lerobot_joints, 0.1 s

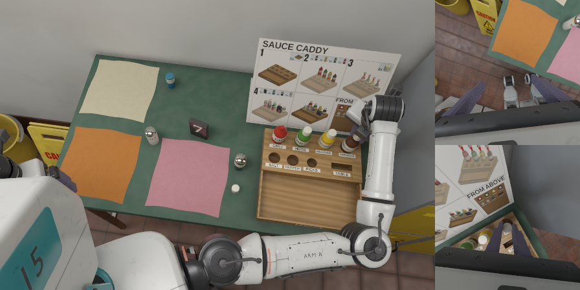R joints 104 110 -84 82 -108 94 -144, 233 -768 969, 11 -27 -96, -92 -38 0, 24. L joints 112 36 -86 115 -67 97 -98, 355 114 1032, 0 0 -100, 0 -100 0, 128. Torso joints 323. Base. Camera 13 -212 1838, 36 -15 -92, -36 -93 1
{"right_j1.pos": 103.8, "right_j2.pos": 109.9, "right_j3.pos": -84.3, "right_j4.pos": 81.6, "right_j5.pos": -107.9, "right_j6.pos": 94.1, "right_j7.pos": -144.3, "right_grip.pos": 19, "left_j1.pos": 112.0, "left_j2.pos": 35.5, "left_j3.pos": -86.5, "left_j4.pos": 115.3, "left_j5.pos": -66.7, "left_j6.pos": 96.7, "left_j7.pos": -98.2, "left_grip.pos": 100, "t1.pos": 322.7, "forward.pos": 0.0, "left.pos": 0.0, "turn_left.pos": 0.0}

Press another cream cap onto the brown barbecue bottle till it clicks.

{"right_j1.pos": 103.7, "right_j2.pos": 109.4, "right_j3.pos": -84.5, "right_j4.pos": 80.8, "right_j5.pos": -107.9, "right_j6.pos": 93.7, "right_j7.pos": -144.5, "right_grip.pos": 14, "left_j1.pos": 112.0, "left_j2.pos": 35.5, "left_j3.pos": -86.5, "left_j4.pos": 115.2, "left_j5.pos": -66.7, "left_j6.pos": 96.7, "left_j7.pos": -98.2, "left_grip.pos": 100, "t1.pos": 322.7, "forward.pos": -0.2, "left.pos": 0.0, "turn_left.pos": 0.0}
